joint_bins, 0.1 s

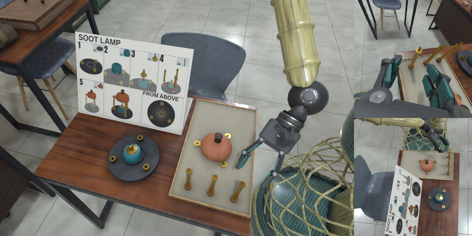R joints 113 3 62 134 30 42 94, 408 283 114, 22 68 -70, 95 -31 0, 62. Torso joints 563. Camera 472 605 671, 28 -56 -78, -90 -44 -1

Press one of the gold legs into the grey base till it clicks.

124 124 127 122 127 128 127 97 128
